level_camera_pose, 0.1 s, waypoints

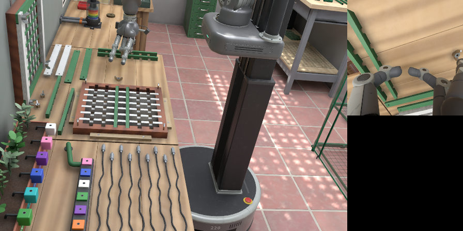R -130 763 1696, -1 100 -4, -26 -4 -97, 14, tips 0 -20 158, 30 125 157, 0 17 161, -30 125 157. Base. Camera 1600, 7 54 84, 99 -13 0
R467691674499600496474496403014t500500500i500500500m500500500r500500500 B500500500

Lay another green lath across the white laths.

R468691684499600497485497401014r500501499 B499500500
